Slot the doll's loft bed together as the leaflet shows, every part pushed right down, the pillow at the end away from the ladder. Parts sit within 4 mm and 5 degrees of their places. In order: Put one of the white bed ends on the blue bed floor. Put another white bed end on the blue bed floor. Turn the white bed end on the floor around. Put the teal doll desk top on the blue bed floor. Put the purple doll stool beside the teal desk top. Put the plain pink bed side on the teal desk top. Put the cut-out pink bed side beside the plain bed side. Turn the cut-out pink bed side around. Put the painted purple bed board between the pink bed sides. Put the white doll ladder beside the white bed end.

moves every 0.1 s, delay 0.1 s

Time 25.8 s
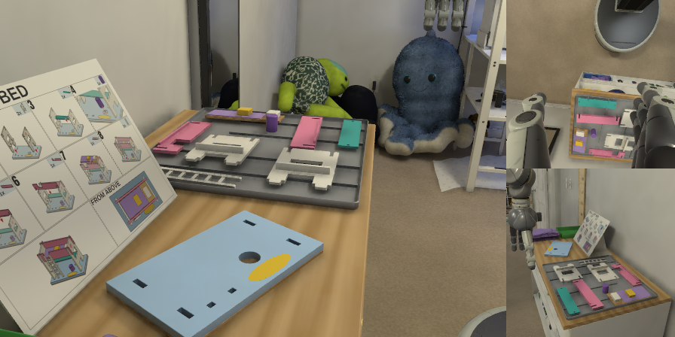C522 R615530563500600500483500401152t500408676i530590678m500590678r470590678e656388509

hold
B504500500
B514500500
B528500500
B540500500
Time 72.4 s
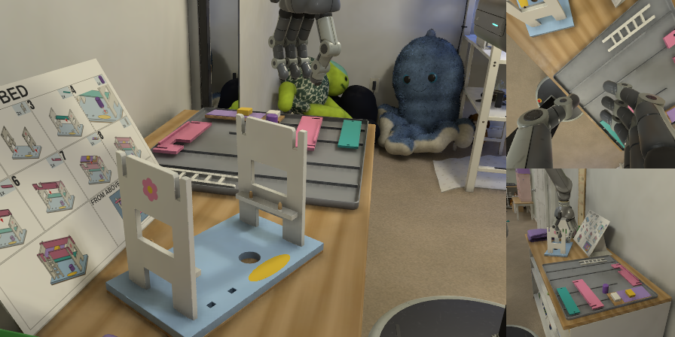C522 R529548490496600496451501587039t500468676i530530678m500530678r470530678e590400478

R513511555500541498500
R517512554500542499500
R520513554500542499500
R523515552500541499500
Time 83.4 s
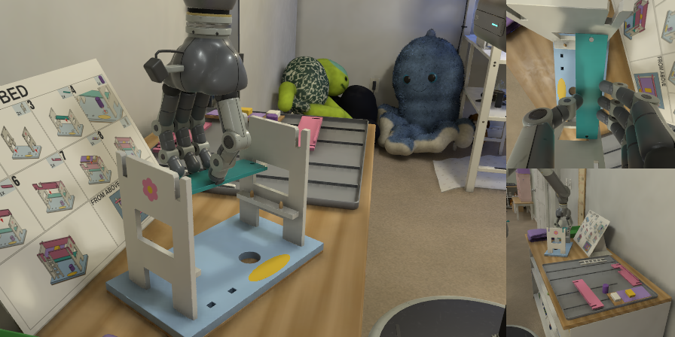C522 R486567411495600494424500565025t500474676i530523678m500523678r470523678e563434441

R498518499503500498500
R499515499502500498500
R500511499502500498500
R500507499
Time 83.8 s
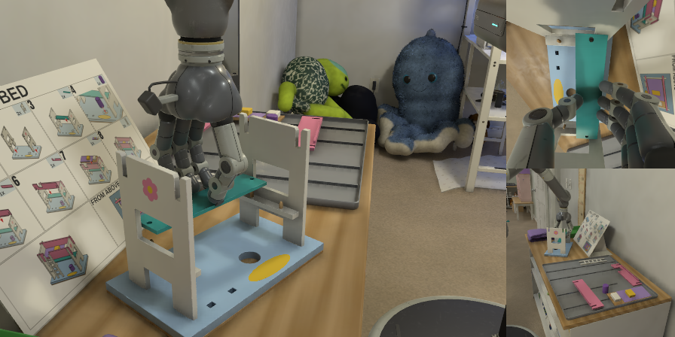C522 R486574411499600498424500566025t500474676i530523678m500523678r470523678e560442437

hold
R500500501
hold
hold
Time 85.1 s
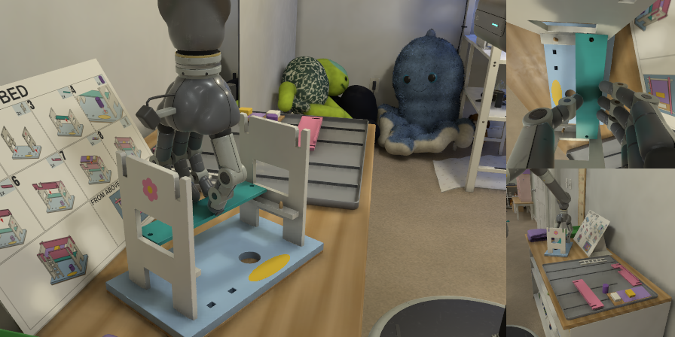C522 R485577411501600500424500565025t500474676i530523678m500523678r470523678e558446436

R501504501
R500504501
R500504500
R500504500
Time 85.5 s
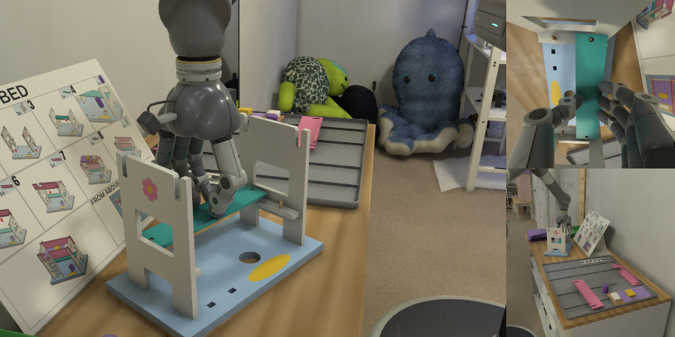C522 R486579411501600500424500566025t500474676i530523678m500523678r470523678e558447436

R500503500
hold
R500501500
hold
R500501500
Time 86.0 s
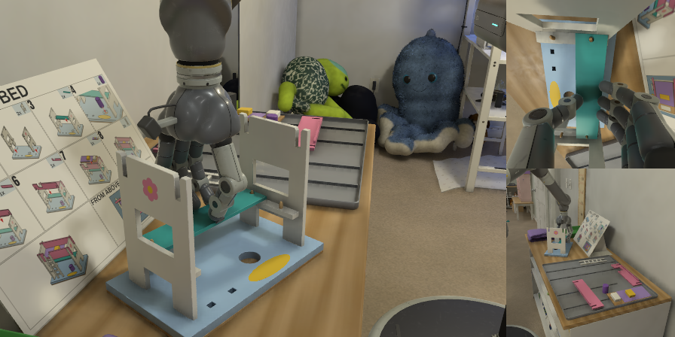C522 R486581411500600500424500565025t500474676i530523678m500523678r470523678e557448435

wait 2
Rt500522491i500488496m500488496r500488496
Rt500512495i500495498m500495498r500495498
Rt500499498i500503499m500503499r500503499
Rt500494500i500506500m500506500r500506500
Rt500493500i500507500m500507500r500507500
hold
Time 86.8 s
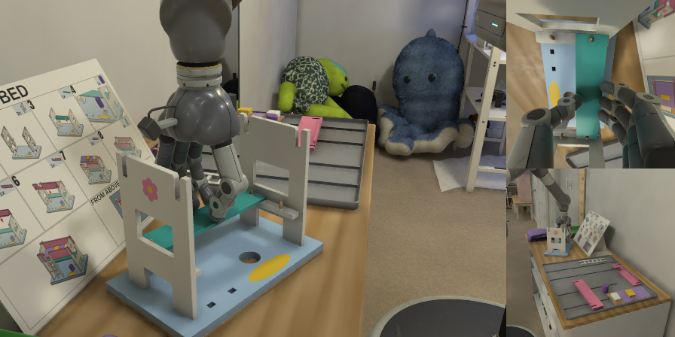C522 R486581411500600500424500565030t500473675i530526678m500526678r470526678e557448435

Ri500502500m500502500r500502500
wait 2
Rt500500501
Rt500501500
Rt500501500
hold
R500498500
R500495500
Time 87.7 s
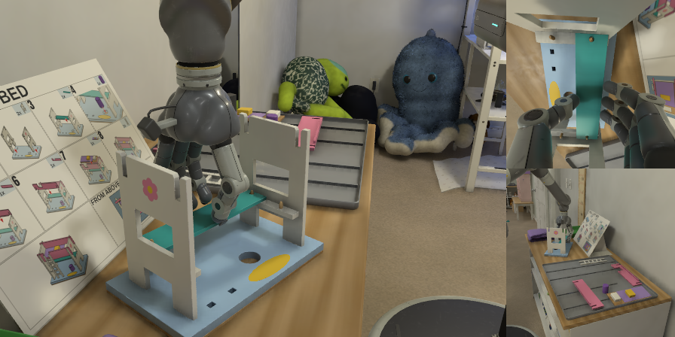C522 R486581411501600500424500566038t500468676i530530678m500530678r470530678e557449435

R500490500
R500484500
R500480501
R501476501
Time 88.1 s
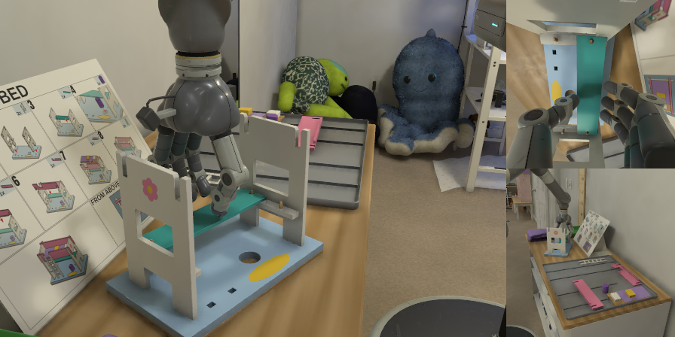C522 R485577411500600500424500565038t500468676i530530678m500530678r470530678e558446436

R500473501
R500472500
R501470504500503500500
R502467509501507499500
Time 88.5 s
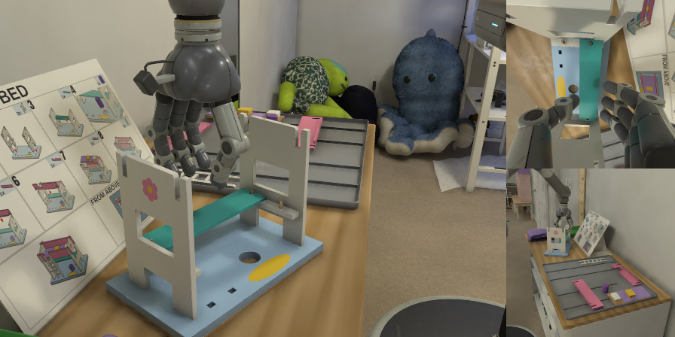C522 R486565411500600500424500566038t500468676i530530678m500530678r470530678e562439437

R504465518501512499500
R506464529501518499500
R508466541501523498500
R509471550501525498500
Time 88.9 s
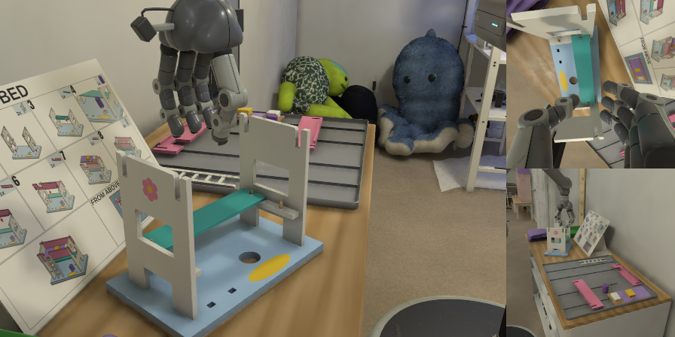C522 R487550419501600501438500578038t500468676i530530678m500530678r470530678e568428441

R511478556501526498500
R512483559502527499500
R512487561502527499500
R512491561502527498500
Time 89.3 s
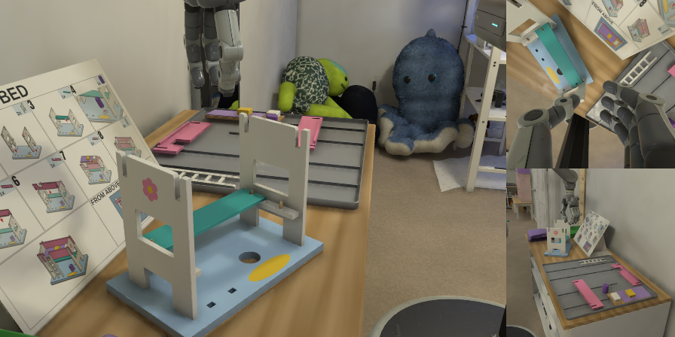C522 R491539443502600501473499596038t500468676i530530678m500530678r470530678e573418448

R512494562503527498500
R512496561503526499500
R512498561503526499500
R512501562503526499500
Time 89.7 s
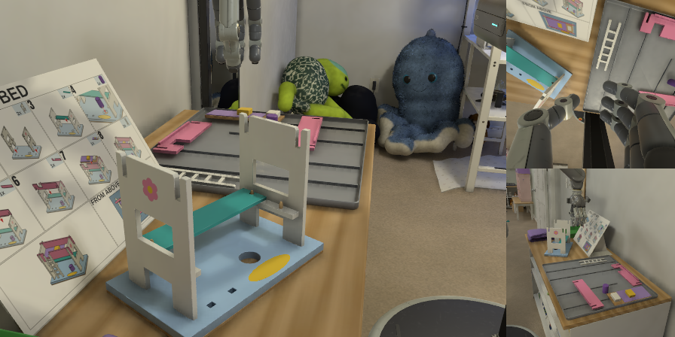C522 R496536470505600503514497599038t500468676i530530678m500530678r470530678e575414455

R511504562503527499500
R512505561503527500500
R513507561503526500500
R512509561503526500500
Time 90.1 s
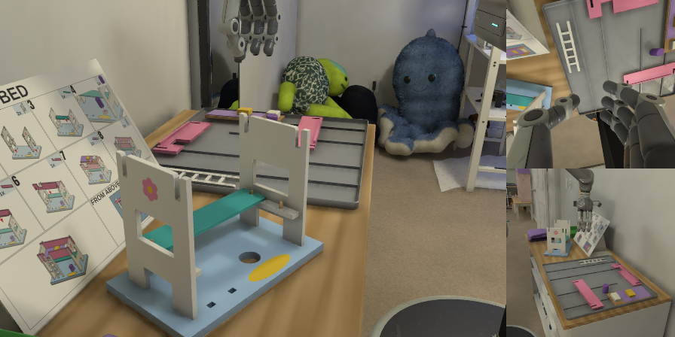C522 R501538497507600504553493585038t500468676i530530678m500530678r470530678e572415462

R511512561503526500500
R511515560503526500500
R512518559504526500500
R512521557504527500500
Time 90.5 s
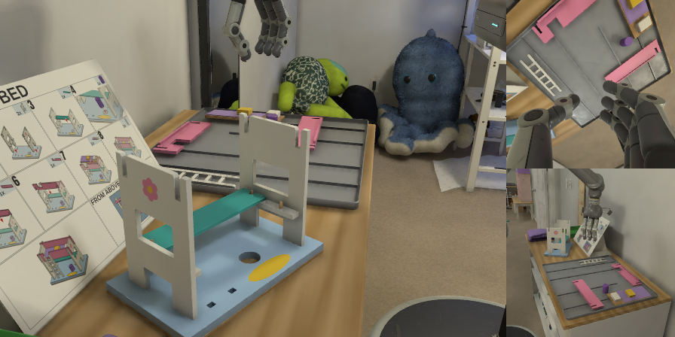C522 R505543524509599505582490557038t500468676i530530678m500530678r470530678e564420469

R511526554504526501500
R510531552504526501500
R509536548504526501500
R508542542505526501500
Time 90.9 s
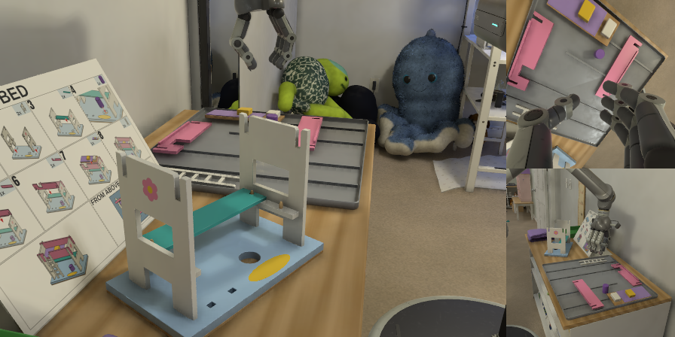C522 R510554549511599506598488519038t500469676i530530678m500530678r470530678e554433479

R507544532505523501500
R505542523504519501500
R503536514503514501500
R502528507502508501500
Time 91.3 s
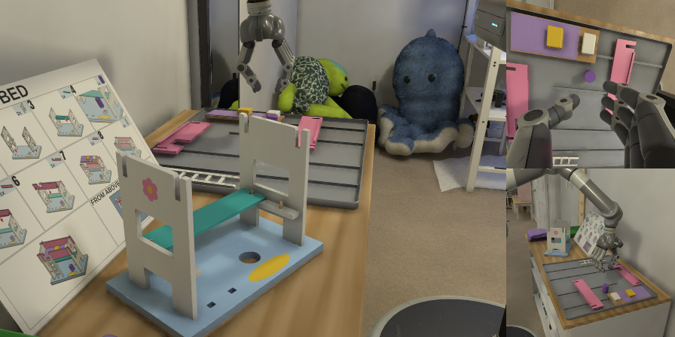C522 R512573564513599507598488483038t500469676i530530678m500530678r470530678e545450488

R501520503501503501500
R502515501501501501500
R501510500
R501506499
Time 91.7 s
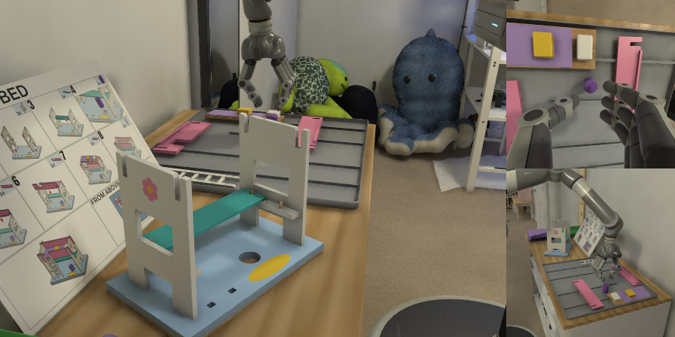C522 R513583566513599507596489474038t500469676i530530678m500530678r470530678e542457490

R500503499
hold
R500500500
hold
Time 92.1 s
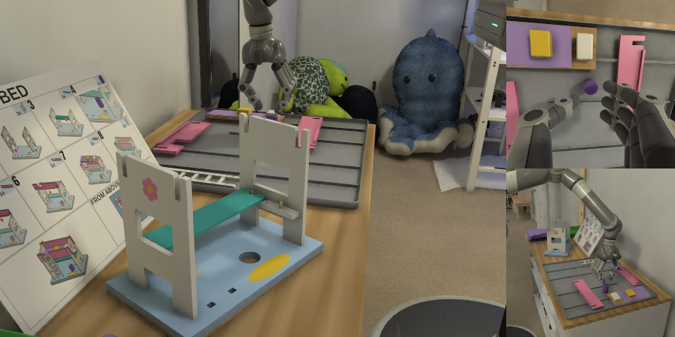C522 R514585566513599508596490475038t500469676i530530678m500530678r470530678e542458490

hold
R500502500
R501504501
R501507501
R501510501
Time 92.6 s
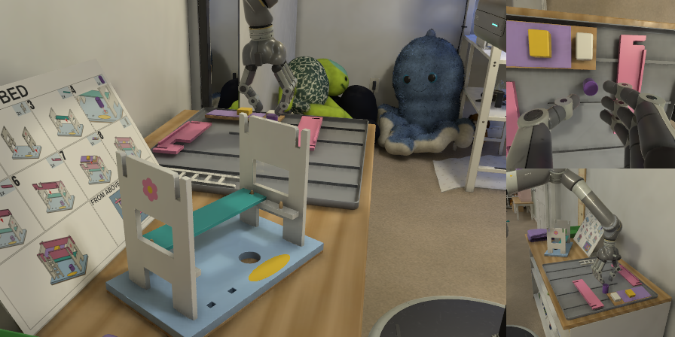C522 R514586566513599508596490475038t500469676i530530678m500530678r470530678e542459490

R502512501
R502513501
R502513501
R502511501
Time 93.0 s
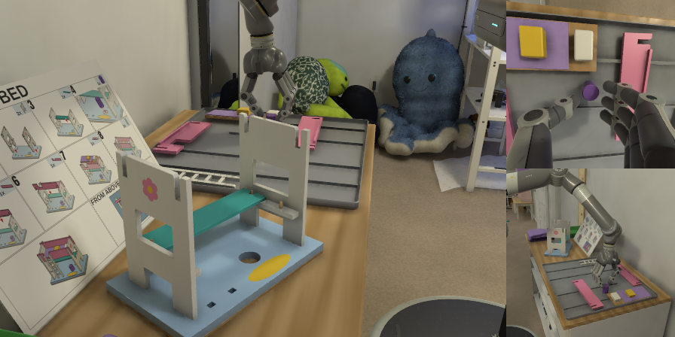C522 R514591567513599508596489475038t500469676i530530678m500530678r470530678e541462491

R501507501
R500504500
R500502500
hold
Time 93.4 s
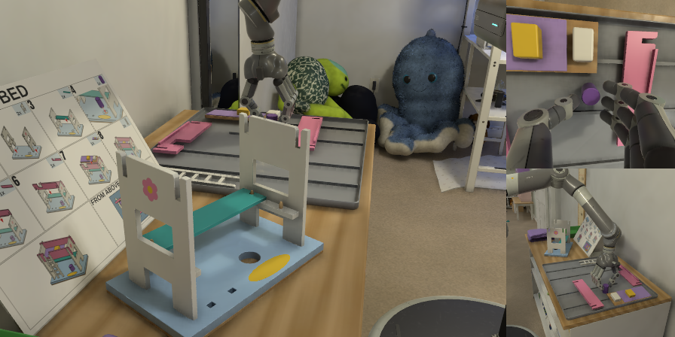C522 R515594567513599508596490475038t500469676i530530678m500530678r470530678e541464492

hold
Rt500509500i500492501m500493500r500492501
Ri500492500
Ri500492500r500492500
Ri500490499r500494499
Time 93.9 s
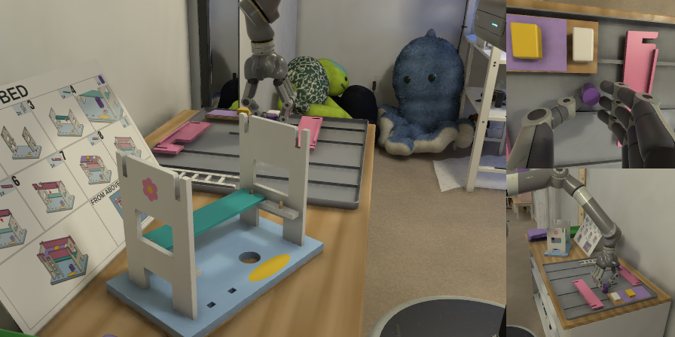C522 R515594567513599508596490475026t500475676i530523679m500524678r470524679e540464492

Ri500490498
Ri500490498
Rt500502500i500489497
Rt500503499i500489497
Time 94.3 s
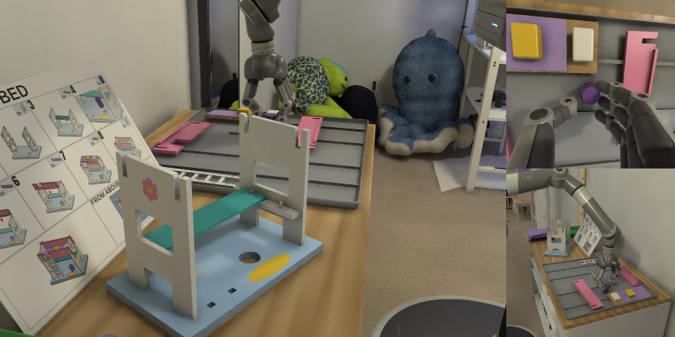C522 R515594567513599508596490475024t500476676i530517678m500523678r470519678e541464492

Rt500505499
Rt500507498
R500501500t500509497
hold
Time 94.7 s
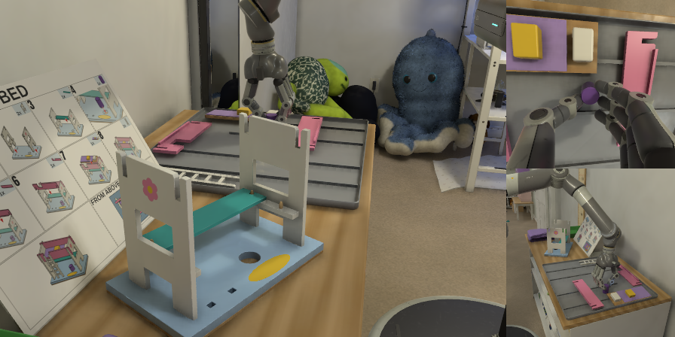C522 R515594567513599508596490475024t500476676i530515678m500523678r470519678e541464492

hold
R500499499
R500497499
R500494500
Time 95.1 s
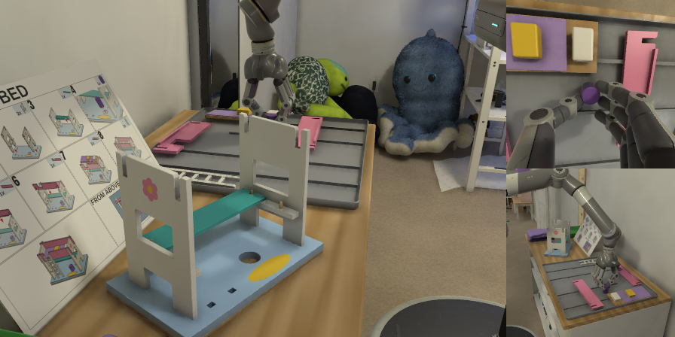C522 R515594567513599508596490475023t500476676i530516678m500523678r470519678e541464492

R500490501
R500487500
R500484499500499500500
R500476498500498500500
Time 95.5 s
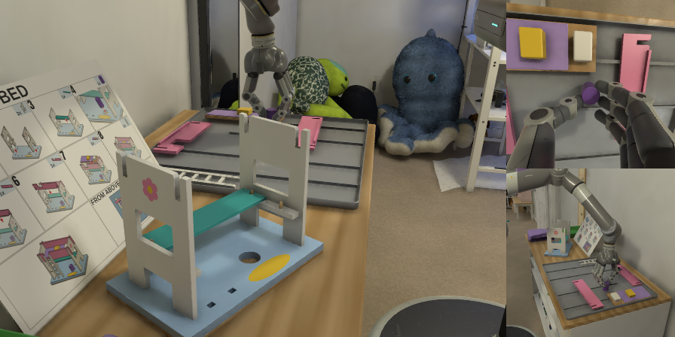C522 R515589567513599508596490475023t500476676i530516678m500523678r470519678e541461491

R500465496499497500500
R500454492499495500500
R499446487500493500500
R499441481500492500500
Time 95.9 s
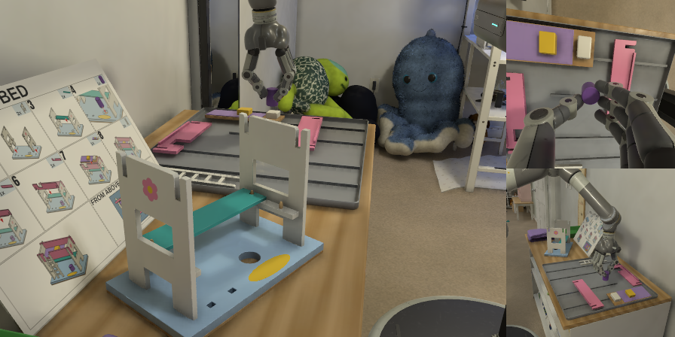C522 R515573564511599508598490481023t500476676i530516678m500523678r470519678e544450488

R499440476499492500500
R498443470499492499500
R497446465499492499500
R497450459499492499500
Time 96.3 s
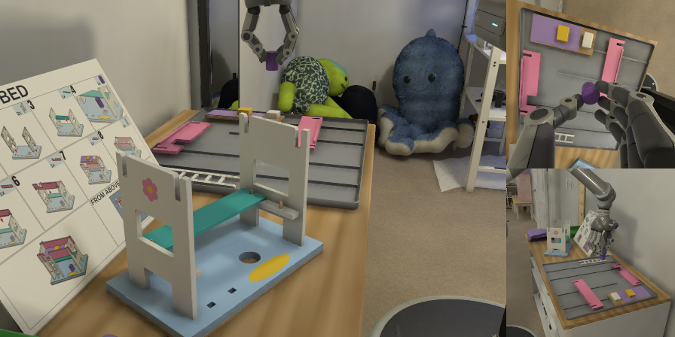C522 R514547553509599509599491494023t500476676i530516678m500523678r470519678e554431477

R497453455499492499500
R497458450500492499500
R496463446500492499500
R496468443499492499500
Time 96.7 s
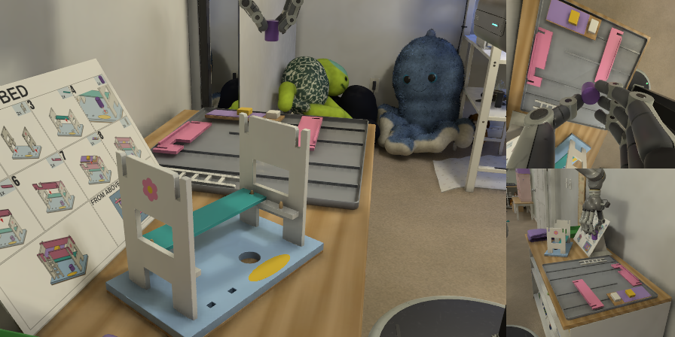C522 R513527532507599510599492506023t500476676i530516678m500523678r470519678e569417464

R496472441499492499500
R495476439499492499500
R495480437500492499500
R495485435500492499500
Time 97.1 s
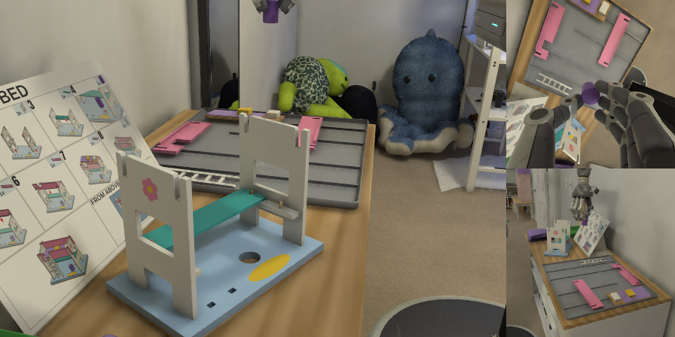C522 R512515506506599510598492518023t500476676i530516678m500523678r470519678e584408453

R495489435500492499500
R496494435499492499500
R496498435499492500500
R496502436500492500500
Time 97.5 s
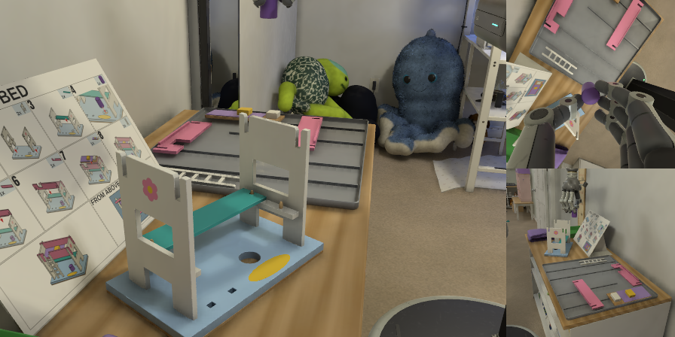C522 R511511477505599511595491530023t500476676i530516678m500523678r470519678e594406444

R495506436500492499500
R495511436499492499500
R495515437499492500500
R496519438500492500500
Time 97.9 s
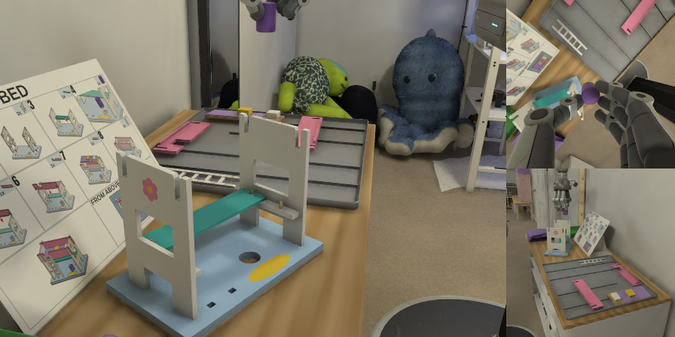C522 R509515449505599512590490542023t500476676i530516678m500523678r470519678e598409435

R497524440500491500500
R496530443499491501500
R496534447499492501500
R497540451500492500500
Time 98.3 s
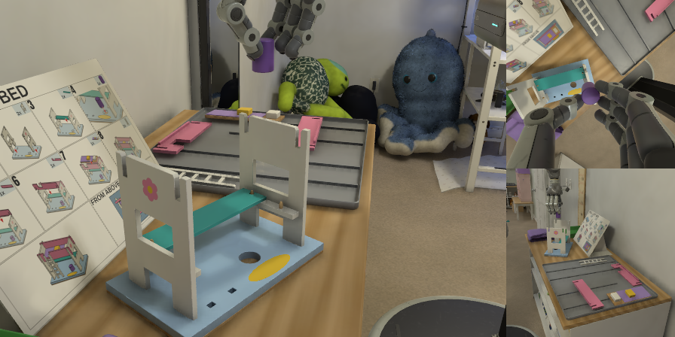C522 R508526423503599513584490553023t500476676i530516678m500523678r470519678e597417424

R497546455500492500500
R497551462499492501500
R497554469499492501500
R498555478499492501500
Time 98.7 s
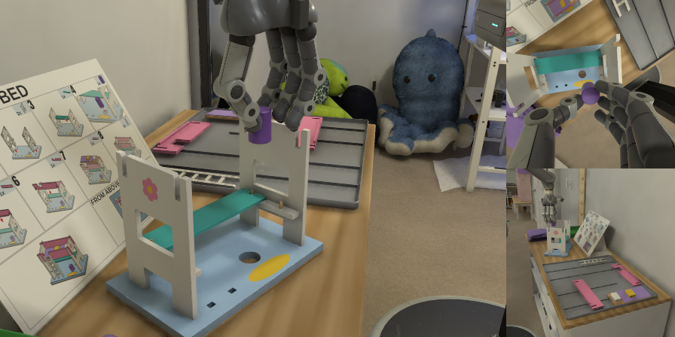C522 R508547404502599515577489563023t500476676i530516678m500523678r470519678e593431413

R497555486499493501500
R497550496499495501500
R497544505499497501500
R496537511
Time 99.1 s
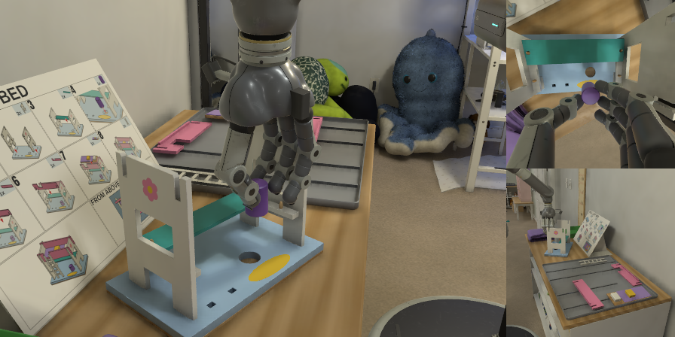C522 R507570399501599515571489570023t500476676i530516678m500523678r470519678e587445407

R496533514
R496528513
R497523512
R498516508
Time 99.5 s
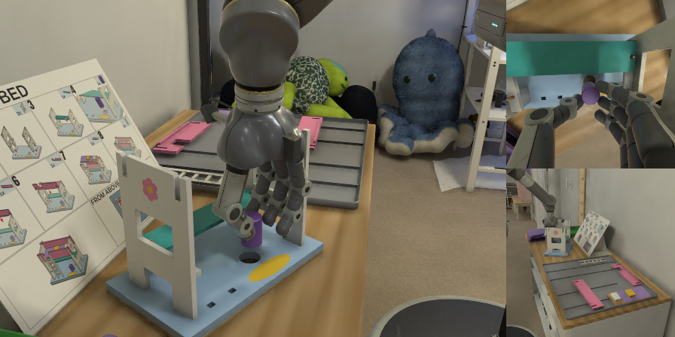C522 R505584404500599514571490570023t500476676i530516678m500523678r470519678e582453406

R499511506
hold
R500501501
hold
